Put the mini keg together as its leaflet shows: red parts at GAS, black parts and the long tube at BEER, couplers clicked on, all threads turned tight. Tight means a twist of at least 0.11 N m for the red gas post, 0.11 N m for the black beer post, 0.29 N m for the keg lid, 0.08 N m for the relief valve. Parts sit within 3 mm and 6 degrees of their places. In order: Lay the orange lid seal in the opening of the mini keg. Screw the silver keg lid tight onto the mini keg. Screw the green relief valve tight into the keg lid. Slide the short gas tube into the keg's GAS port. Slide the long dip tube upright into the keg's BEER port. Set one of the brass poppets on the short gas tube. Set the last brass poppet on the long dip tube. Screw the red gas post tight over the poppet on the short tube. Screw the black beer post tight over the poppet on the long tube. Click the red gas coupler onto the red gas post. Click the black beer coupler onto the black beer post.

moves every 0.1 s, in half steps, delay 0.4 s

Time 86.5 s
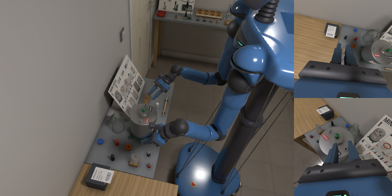C547 R517773511433558454432474568031e633759539 L504753412431571514520500598014e603759432

R550582585503474483500
R550586582502472479500
R551590579501472477500
R550590578498472477500
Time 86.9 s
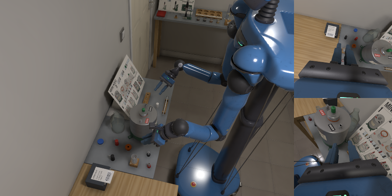C547 R528787531442562447421472554031e637758536 L504753412431571514520500598014e603759432

R547588574497474475500
R544578567497478480500
R538568559498484484500
R528556544499488488500
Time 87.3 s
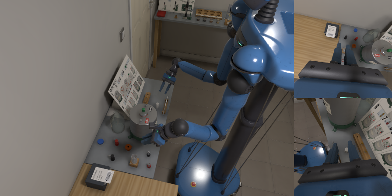C547 R539806549465569436408486536031e626759542 L504753412431571514520500598014e603759432

R519544529500492493500
R511532515
R504522505
R501510502
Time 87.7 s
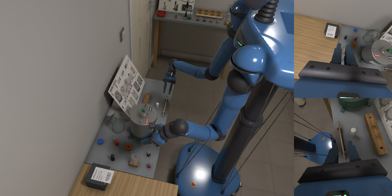C547 R547821562482570431403498523031e615757552 L504753412431571514520500598014e603759432

R500504500
hold
hold
R500520500
